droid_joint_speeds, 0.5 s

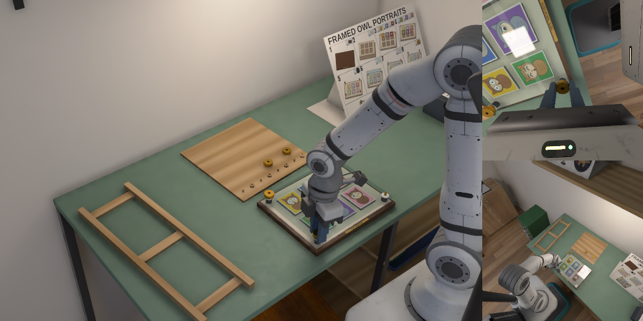R joints -20 6 142 0 31 123, 347 106 52, 0 0 -100, -97 23 0, 24. Torso joints 508. Base. Camera -319 810 1032, 63 -46 -63, -58 -81 0

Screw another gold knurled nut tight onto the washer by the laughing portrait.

[0.00, 0.00, 0.01, 0.00, 0.00, 0.40, 0.64, 0.000, 0.000, 0.000, 0.000]
